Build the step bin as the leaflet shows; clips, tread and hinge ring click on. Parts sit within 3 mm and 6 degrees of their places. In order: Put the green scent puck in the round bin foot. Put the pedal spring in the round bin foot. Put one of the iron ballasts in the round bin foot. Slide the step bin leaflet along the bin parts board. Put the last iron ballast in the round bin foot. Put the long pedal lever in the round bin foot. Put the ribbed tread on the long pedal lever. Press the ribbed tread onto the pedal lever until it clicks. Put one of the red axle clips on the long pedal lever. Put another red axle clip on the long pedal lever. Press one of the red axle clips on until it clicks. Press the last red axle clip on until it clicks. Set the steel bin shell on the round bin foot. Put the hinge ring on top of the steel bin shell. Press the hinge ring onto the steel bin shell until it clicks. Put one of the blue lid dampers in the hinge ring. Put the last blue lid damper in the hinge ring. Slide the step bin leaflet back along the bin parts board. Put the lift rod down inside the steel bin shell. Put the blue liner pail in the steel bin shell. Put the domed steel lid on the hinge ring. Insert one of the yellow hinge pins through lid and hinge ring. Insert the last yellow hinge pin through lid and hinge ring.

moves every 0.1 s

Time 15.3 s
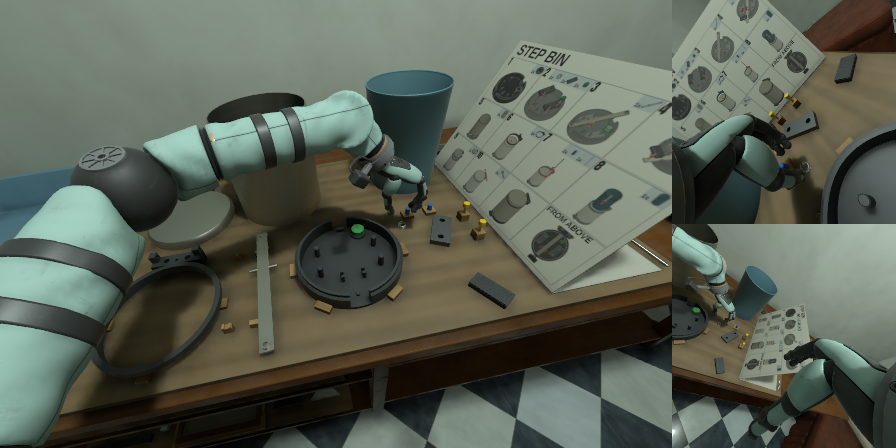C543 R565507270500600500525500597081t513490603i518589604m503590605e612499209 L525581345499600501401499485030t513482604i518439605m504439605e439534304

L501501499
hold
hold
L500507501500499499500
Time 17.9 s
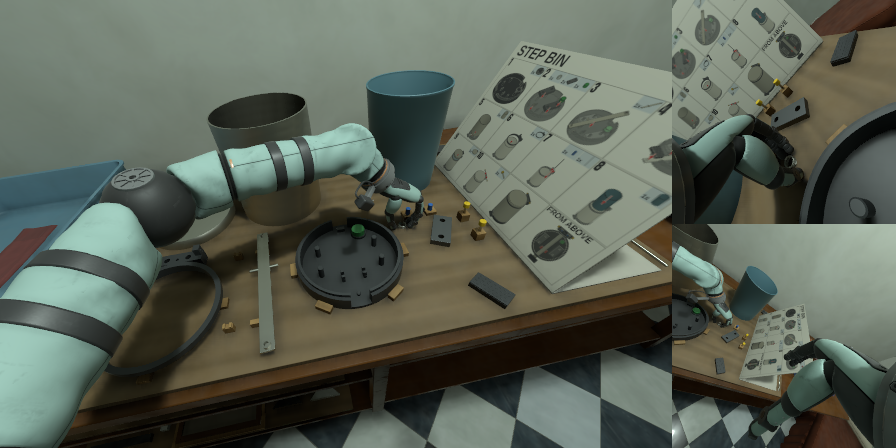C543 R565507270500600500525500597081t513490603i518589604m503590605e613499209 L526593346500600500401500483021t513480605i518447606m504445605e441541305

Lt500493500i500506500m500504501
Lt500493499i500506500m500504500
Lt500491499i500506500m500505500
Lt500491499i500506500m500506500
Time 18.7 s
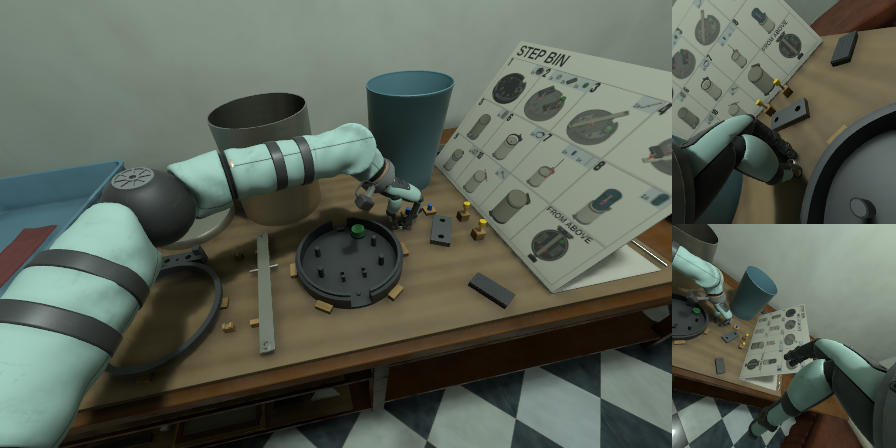C543 R565507270500600500525500597081t513490603i518589604m503590605e612499209 L526593346500600500401500483008t513476605i518457606m504452606e441541305

hold
Lt501488497i499505498m500505498
hold
hold
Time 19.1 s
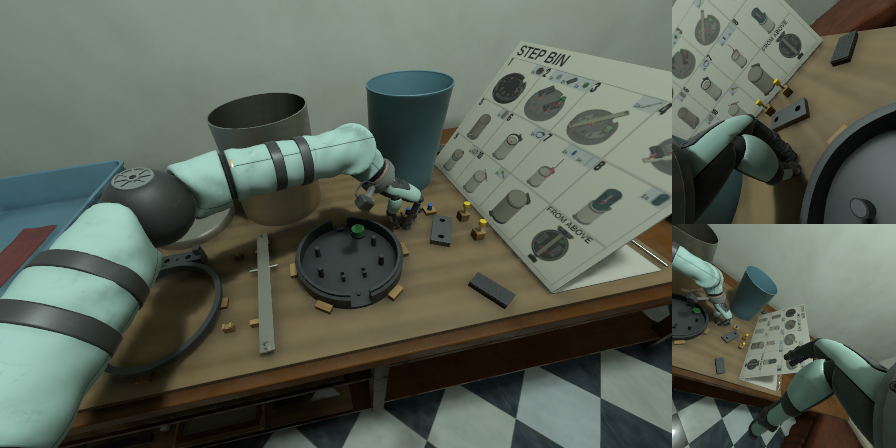C543 R565507270500600500525500597081t513490603i518589604m503590605e612499209 L526593346500600500401500483006t513474605i517458605m503452606e441541305

Lt500495499i500502500m500503499
Lt500500499i500499500m501500500
Lt500501500m500499500
Lt500502500i500498500m500498500
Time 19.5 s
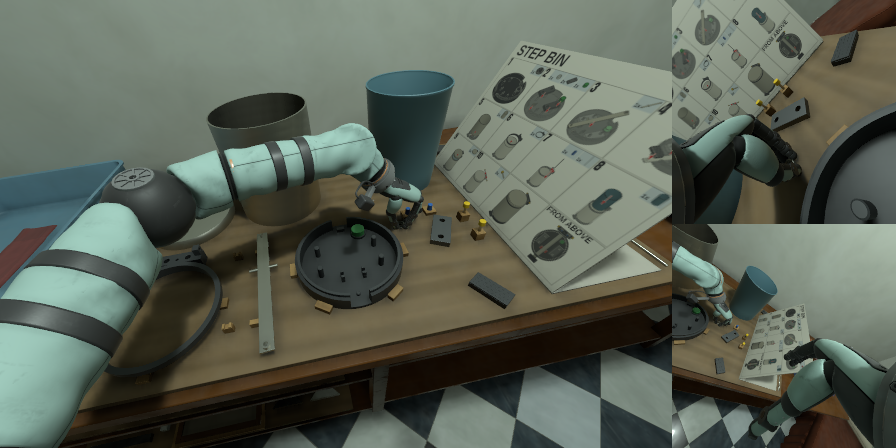C543 R565507270500600500525500597081t513490603i518589604m503590605e612499209 L526593346500600500401500483008t513475605i518457605m504451606e441541305

Lt500502500i500498500m500497500
Lt500503500i500497500m500497500
Lt500510500i500486500m500490500
Lt500514500i500484500m500487500
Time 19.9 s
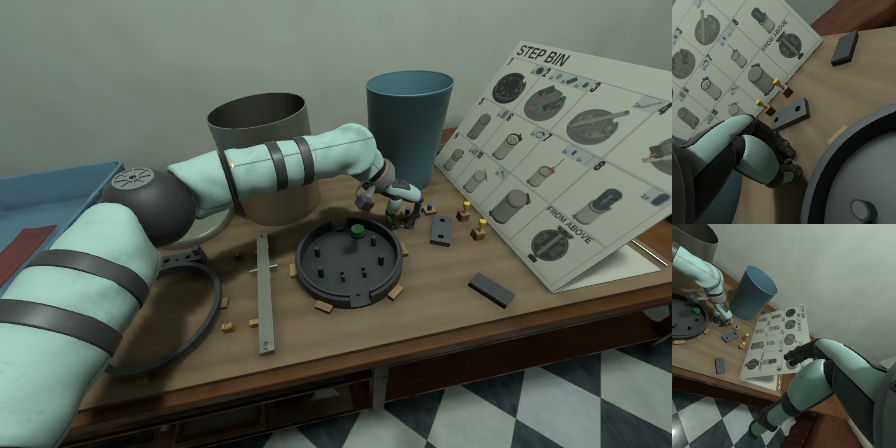C543 R565507270500600500525500597081t513490603i518589604m503590605e612499209 L526593346500600500401500483018t513478604i518450605m503445605e441541305

Lt500514500i500486500m500487499
Lt500511499i500491500m500490499
Lt500507499m500497500
Lt500502499i500496500m500503500
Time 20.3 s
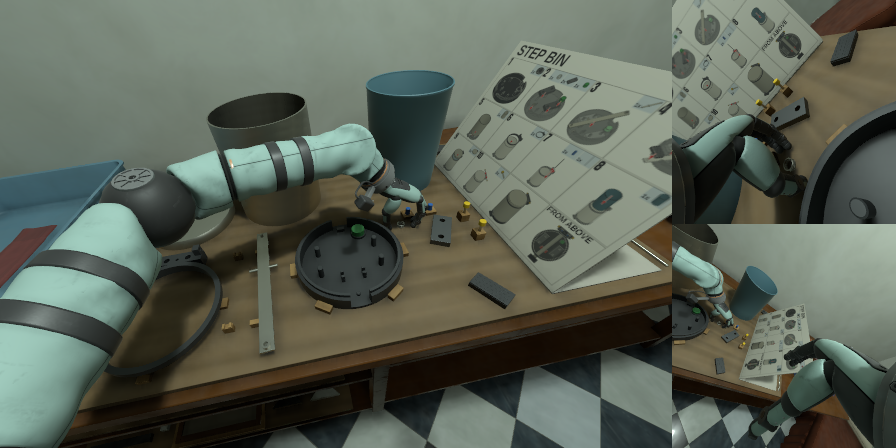C543 R565507270500600500525500597081t513490603i518589604m503590605e612499209 L526593346500600500401501483041t513490604i518440605m503434605e441541305

Lt500495500
Lt500492501m500504500
hold
Lt500495501
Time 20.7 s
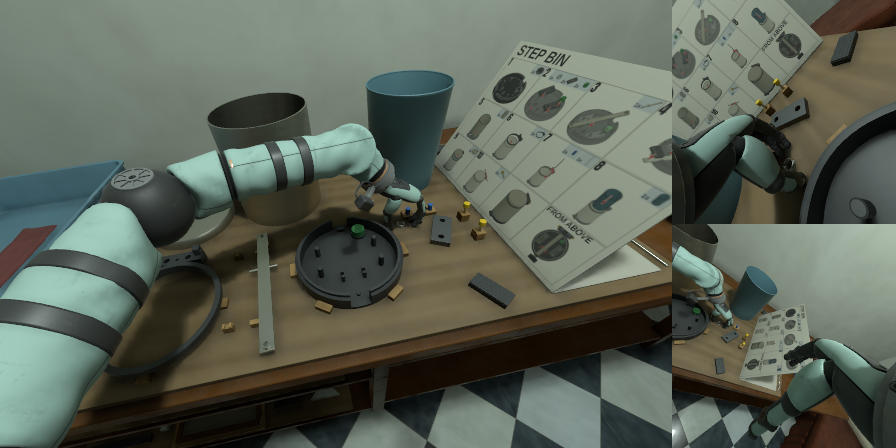C543 R565507270500600500525500597081t513490603i518589604m503590605e612499209 L526593346500600500401500483034t513485605i518437605m503439605e441541305

Lt500497500i500502500
Lt500493499i500506500m500502500
Lt501491498i500507499m500503499
hold
Lt500501500i500497500m500499500
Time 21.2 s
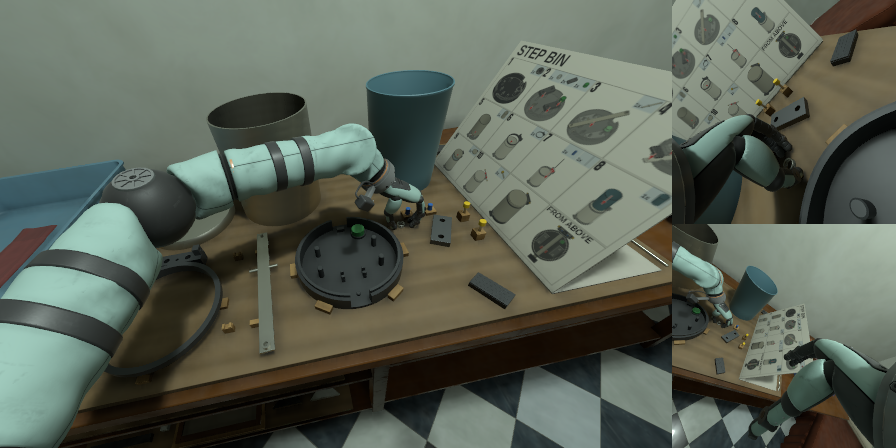C543 R565507270500600500525500597081t513490603i518589604m503590605e612499209 L526593346500600500401500483025t513480604i518443605m503441604e441541305

Lt499504501i500496501m500498501
hold
Lt499504501i500498501
hold
Lt500503501
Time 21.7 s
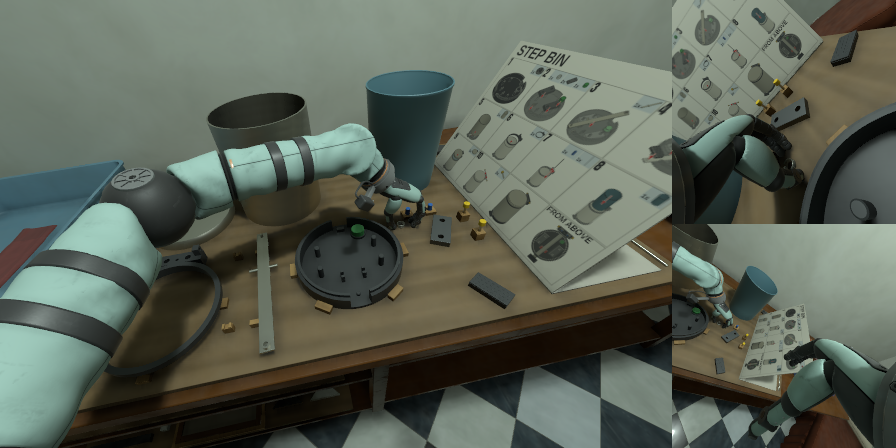C543 R565507270500600500525500597081t513490603i518589604m503590605e612499209 L526593346500600500401501483029t513482604i518440605m503440605e441541305

L499497499
L499487499i500498500e503493499
L499477499t500500499i500499500e503487499
L499474498t500498499i500500499
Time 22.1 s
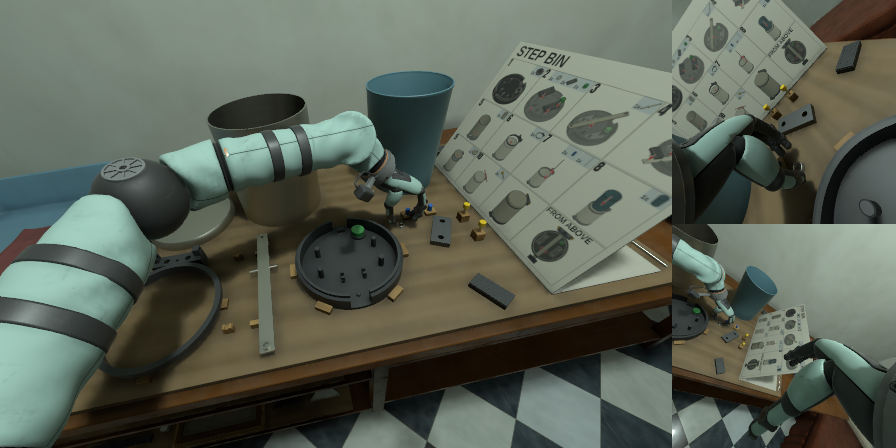C543 R565508270500600500525500597081t513490603i518589604m503590605e612499209 L526587346500600500401500483031t513483605i518439606m503440605e441538304

L500478497i500501500
L500487498t500499500
L499495499
hold
hold
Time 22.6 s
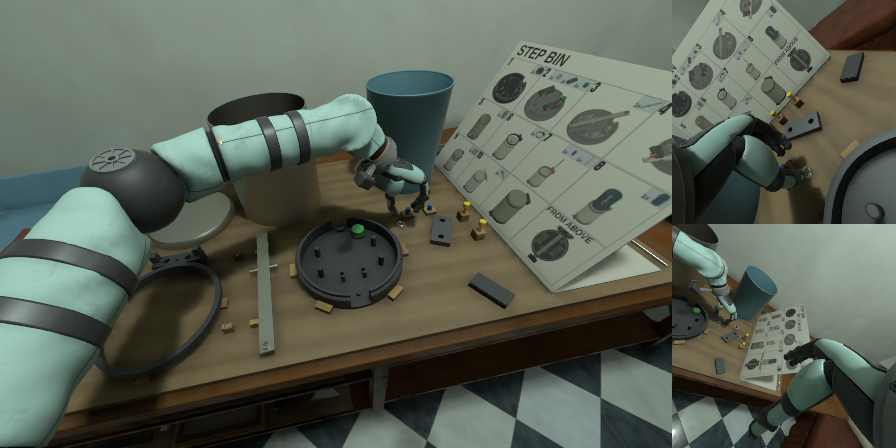C543 R565507270500600500525500597081t513490603i518589604m503590605e612499209 L526582346501600500401501483030t513482604i518440606m503440605e441535304

L498507501
L497516502
L497517501
L498515500
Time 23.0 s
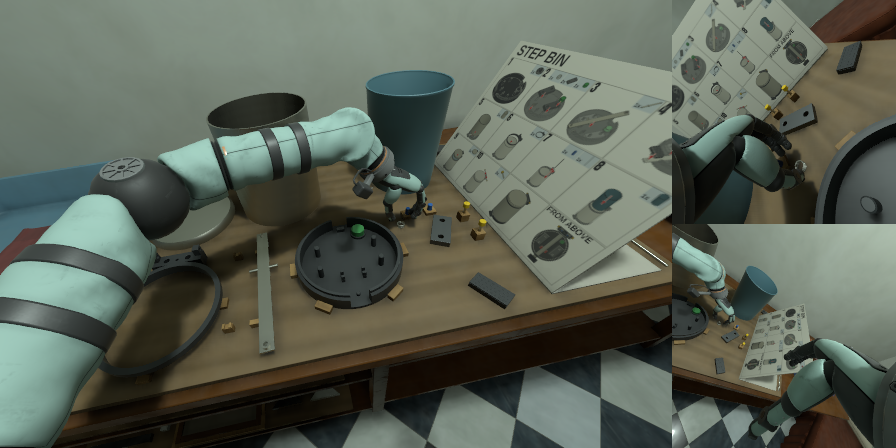C543 R565507270500600500525500597081t513490603i518589604m503590605e612499209 L525588346501600500401501483030t513482604i518440606m503440605e440538305

L499513499
L499512499
L499506499
L499501499
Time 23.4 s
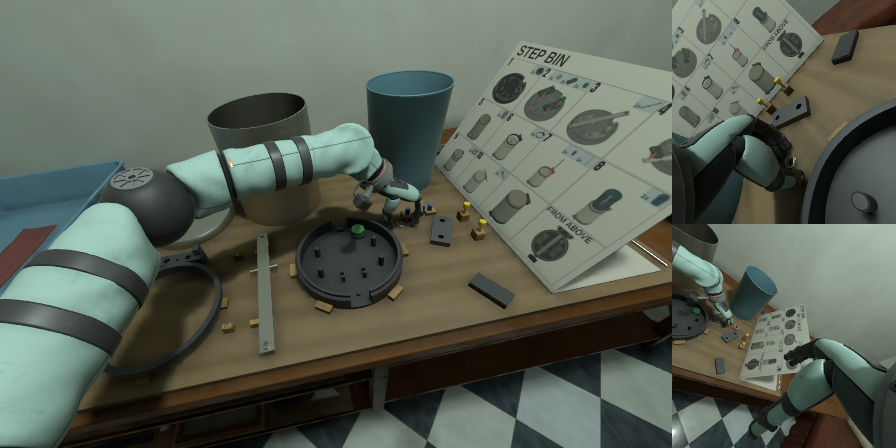C543 R565507270500600500525500597081t513490603i518589604m503590605e612499209 L525593347501600500401501483030t513482604i518440606m503440605e441541305

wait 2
L499500499
hold
L499499499
hold
Li500499499
hold
Lt500497500i500503500m500503500
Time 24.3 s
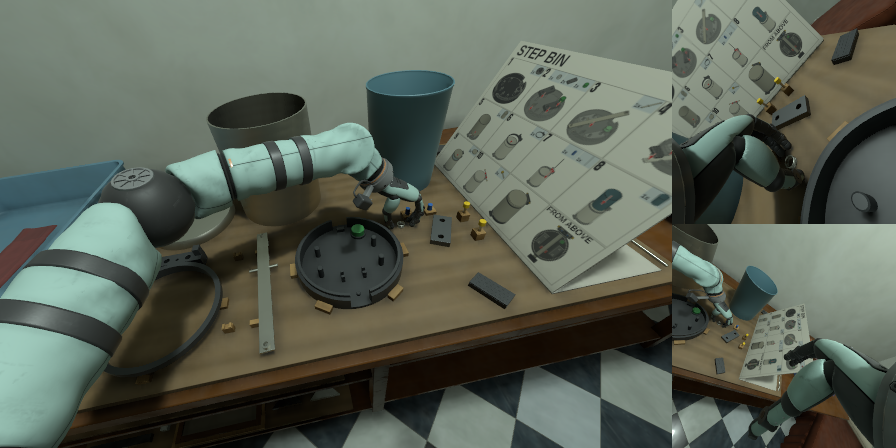C543 R565507270500600500525500597081t513490603i518589604m503590605e612499209 L525593347500600500401501483030t513482604i518439605m503440605e441541305

Lt500495500m500505500
hold
L500499499500500500500t500495500i500505500m500505500
Lt500494500i500505500m500505500
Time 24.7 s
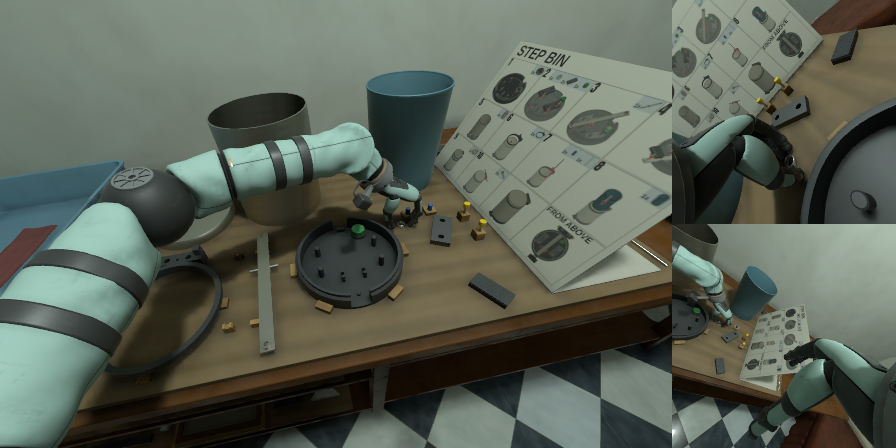C543 R565507270500600500525500597081t513490603i518589604m503590605e613499209 L525593347500600500401500483024t513480605i518443605m503445605e441541305

Lt500494500i500505500m500505500
Lt500493500i500505500m500505500
Lt500492499i500505500m500505500
Lt500491499i500505500m500505500
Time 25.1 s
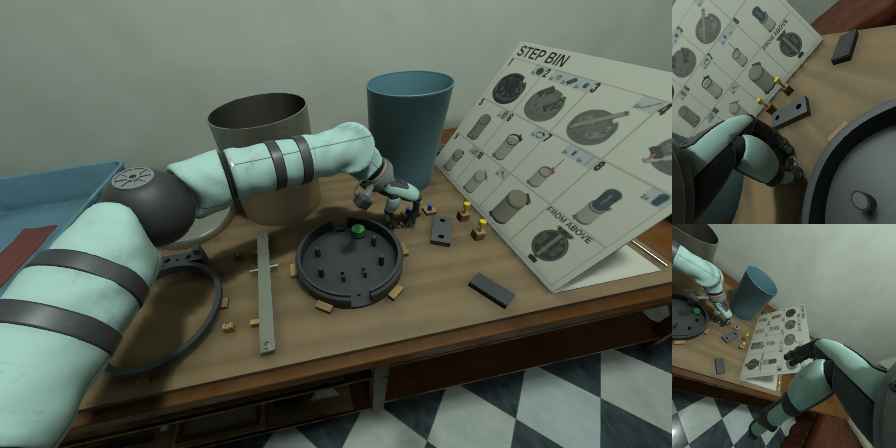C543 R565507270500600500525500597081t513490603i518589604m503590605e613499209 L525593347500600500401500483016t513478605i518448605m503450605e441541305

L500500499t500491499i500505500m500505500
Lt500497499i500506500m500501500
Lt500496499i500504500m500501499
Lt501491498i500503499m500503499
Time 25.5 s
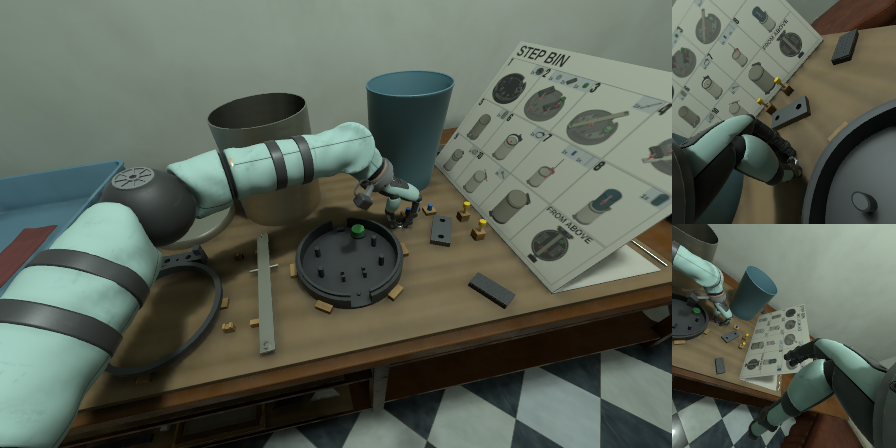C543 R565507270500600500525500597081t513490603i518589604m503590605e613499209 L525593347500600500401500483010t513476605i518453606m503453606e441541305

Lt501486496i499504497m500504498
L499500499t501487497
Lt501487497i500505498
Lm501504499
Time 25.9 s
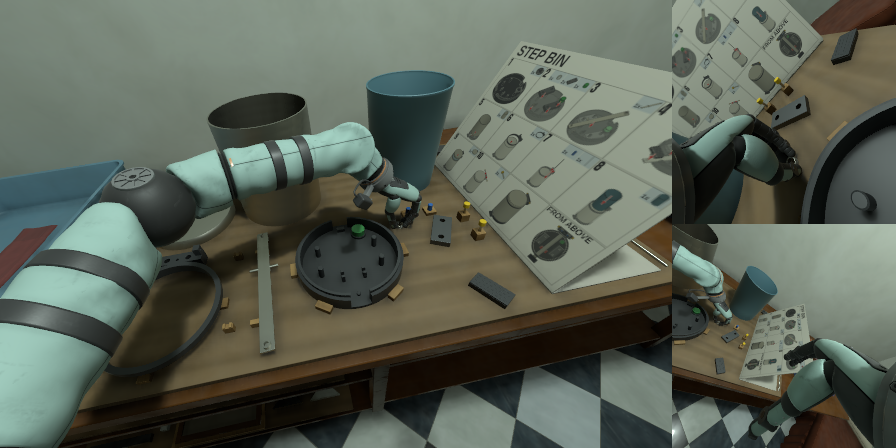C543 R565507270500600500525500597081t513490603i518589604m503590605e613499209 L525593347500600500401500483009t513475605i517453605m503453605e441541305

hold
hold
Lt500491498i499504499m500503499
Lt500497499i500501499m500501499
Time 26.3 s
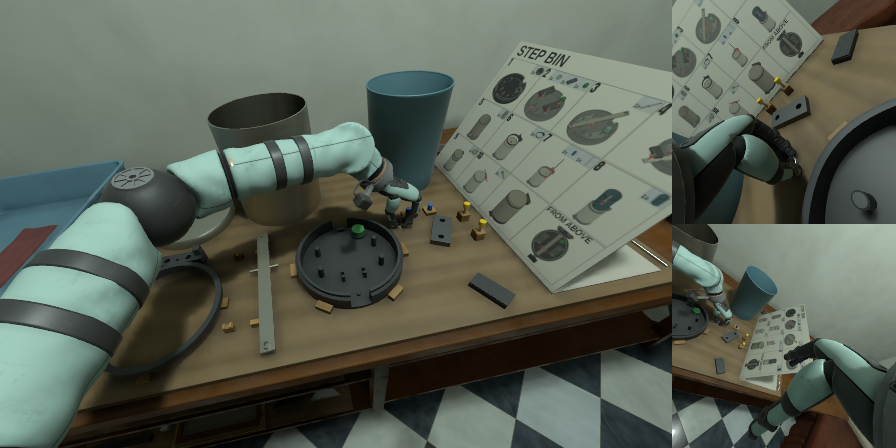C543 R565507270500600500525500597081t513490603i518589604m503590605e613499209 L525593347500600500401500483009t513475605i518454605m504453606e441541305

Lt500501500i500499500m500499500
Lt500501500i500499500m500498500
Lt500502500i500498500m500498500
Lt500503500i500498500m500497500
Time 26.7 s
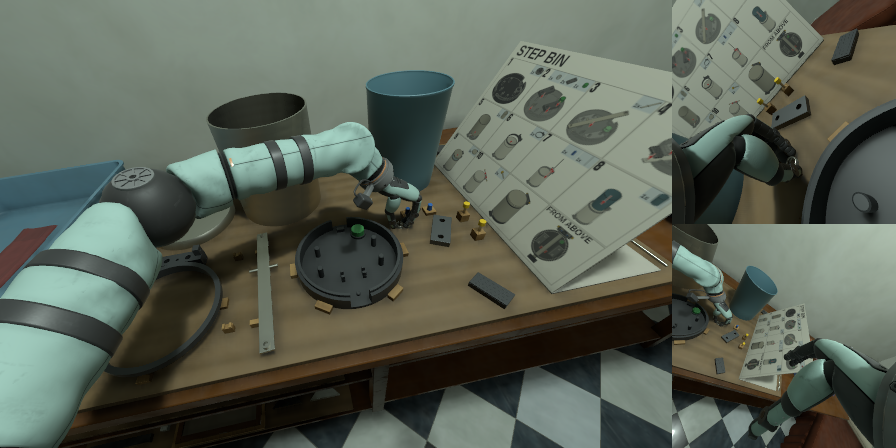C543 R565507270500600500525500597081t513490603i518589604m503590605e612499209 L525593347500600500401500483012t513476605i518452606m504451606e441541305

Lt500506500i500493500m500492500
Lt500511499i500488500m500486499
Lt500512499
Lt500511499i499493500
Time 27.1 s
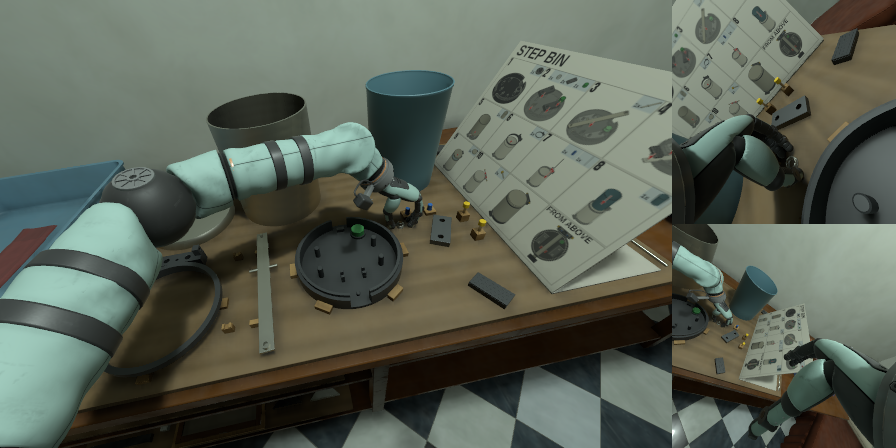C543 R565507270500600500525500597081t513490603i518589604m503590605e612499209 L525593347500600500401500483028t513483604i518443605m504440605e441541305

Lt500507499i499495500m500499500
Lt500499500i499495500
Lt500495500
Lt500494501i500496500m500501500
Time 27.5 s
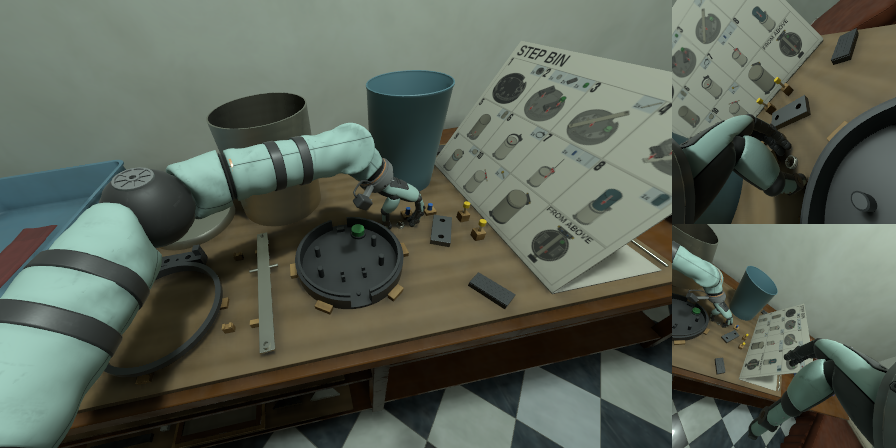C543 R565507270500600500525500597081t513490603i518589604m503590605e612499209 L525593347500600500401500483035t513486604i517439605m504438605e441541305

Lm500501500
Lt500499500
Lt500495499i500504500m500501500
L500497499t501493499i500506500m500502500
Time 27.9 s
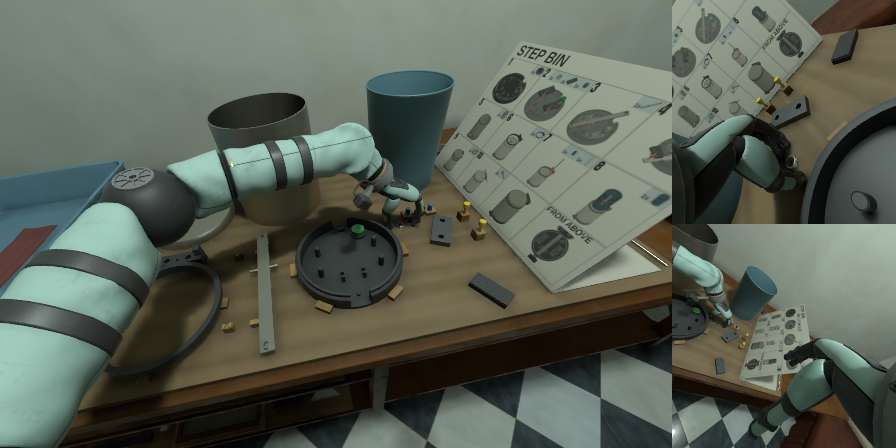C543 R565507270500600500525500597081t513490603i518589604m503590605e612499209 L525593347500600500401500483031t513483604i517438605m504440605e441541305

L500487499t500495500i500504500m500501500
L499477499500501500500t500501500i500499500m500499500
L499477498500505500500t500505500i500496500m500497500
L499482498500509500500t500505500
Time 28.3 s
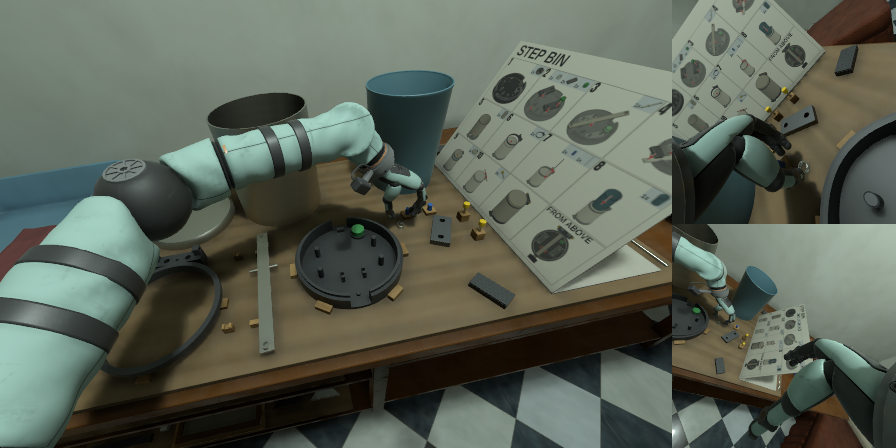C543 R565507270500600500525500597081t513490603i518589604m503590605e612499209 L525585347500600500401500489031t513482604i517439605m504439605e441539305

L499487498500512500500
L499491498500514500500
L499495498500512500500
L499499498500508500500
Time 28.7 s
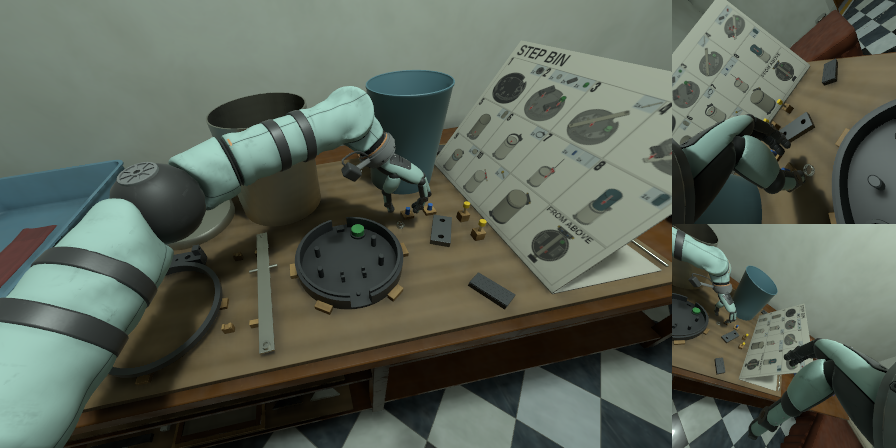C543 R565507270500600500525500597081t513490603i518589604m503590605e612499209 L525582346500600500400500507034t513484604i517437605m504438605e445540304

L499500499500505500500e508501499
hold
hold
hold
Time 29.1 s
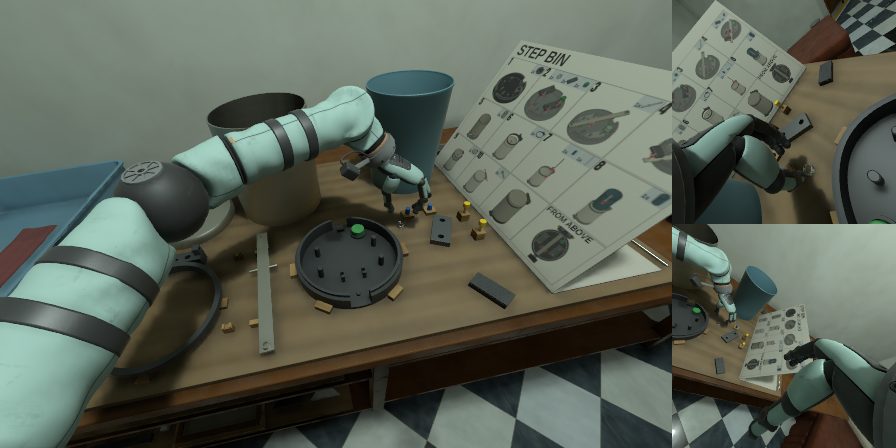C543 R565507270500600500525500597081t513490603i518589604m503590605e612499209 L525582346500600500400500510034t513484604i517437605m504438605e446539304

L498506498t500499500
L497515498500499500500t500495500i500503500m500502500
L497517499t500499500i501500500m500500501
L498515499t500496500i500503500m500502500
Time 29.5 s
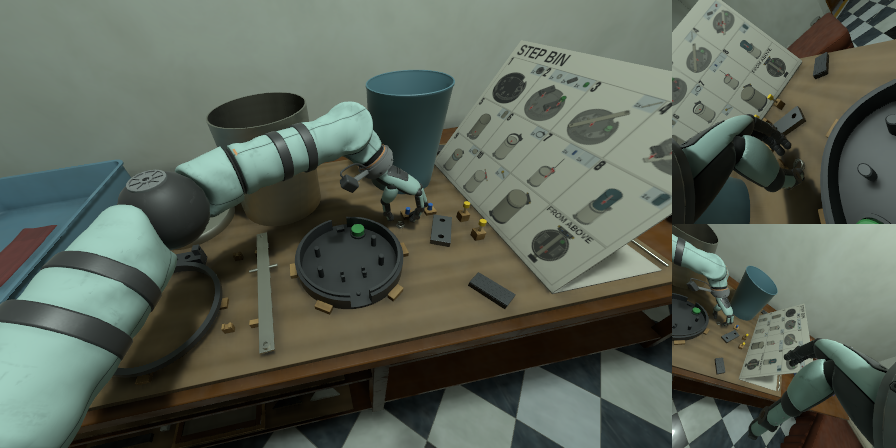C543 R565507270500600500525500597081t513490603i518589604m503590605e612499209 L524589346500600500400500509030t513481604i518439605m504438606e445542305

L499513498t500501500i500501500m500501500
L499511498t500497500i500502500
Lt500501500i500499500
L499501499i500499500
